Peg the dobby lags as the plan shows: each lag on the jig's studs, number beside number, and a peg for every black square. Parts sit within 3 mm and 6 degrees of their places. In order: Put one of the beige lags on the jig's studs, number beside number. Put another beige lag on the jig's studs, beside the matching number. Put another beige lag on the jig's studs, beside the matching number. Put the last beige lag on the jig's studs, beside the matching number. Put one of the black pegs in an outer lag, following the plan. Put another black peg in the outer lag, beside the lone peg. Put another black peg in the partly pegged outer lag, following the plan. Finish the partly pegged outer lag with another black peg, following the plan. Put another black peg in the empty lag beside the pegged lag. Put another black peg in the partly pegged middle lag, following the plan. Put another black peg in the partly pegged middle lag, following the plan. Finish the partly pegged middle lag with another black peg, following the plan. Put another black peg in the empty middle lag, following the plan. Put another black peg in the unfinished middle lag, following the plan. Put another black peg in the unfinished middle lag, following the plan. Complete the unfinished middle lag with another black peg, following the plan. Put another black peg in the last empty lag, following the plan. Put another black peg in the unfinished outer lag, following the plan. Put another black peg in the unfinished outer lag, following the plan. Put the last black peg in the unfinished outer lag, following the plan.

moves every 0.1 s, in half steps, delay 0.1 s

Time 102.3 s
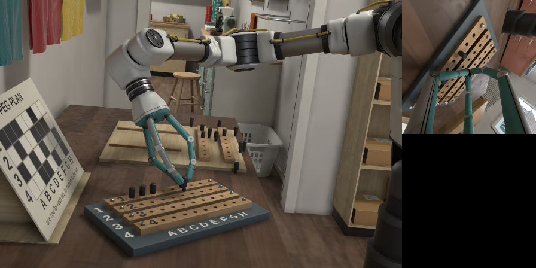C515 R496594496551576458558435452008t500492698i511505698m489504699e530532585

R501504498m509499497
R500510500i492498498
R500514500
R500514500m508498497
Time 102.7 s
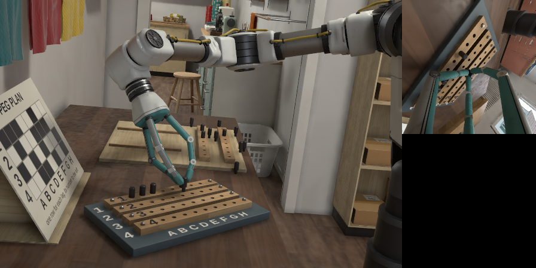C515 R496595496551576458558435452008t500493698i511505699m490505699e530533584

R501512498t500501500
R501510498i491498497
Re498498499
hold
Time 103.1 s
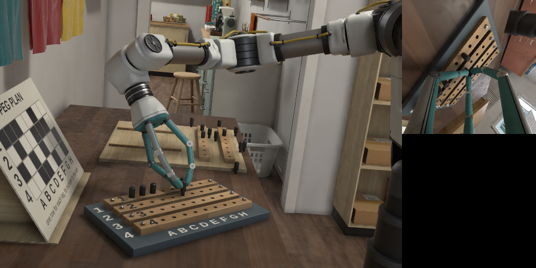C515 R495597496551576458558434452008t500492698i511505699m490505699e530534584

hold
hold
Ri491499497
hold
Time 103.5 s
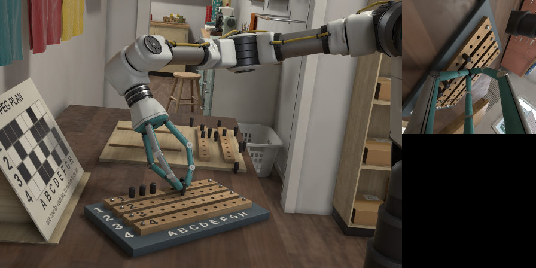C515 R495598496551576458558435452008t500492698i511505699m490505699e530533584

hold
R503502497
R503504497i494499498m507499498
Rt500501500i498500500m502500500
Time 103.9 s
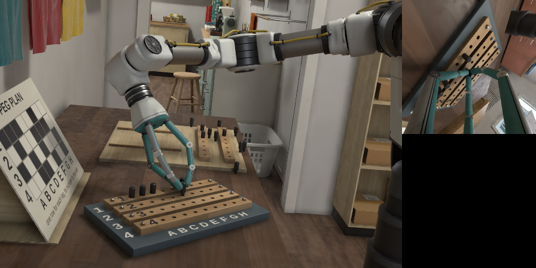C515 R495598496550576458558435452008t500493698i511505699m489505699e530533584

R501500498t500499500i501500500m499500500
R501496498t500498500i501501500m499501500
R501494498t500497500i501501500m498501500
Rt500497500i502501500
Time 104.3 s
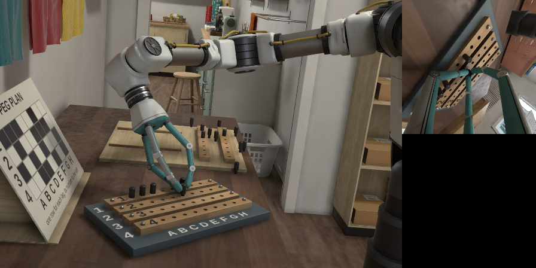C515 R495598496551576458558435452011t500491698i512506699m488506699e530534584

R501494498i502501500m498501500
Rt500496501i501501500m499501500
Rt500496501m499501500
Rt500496501i500501500m500501500
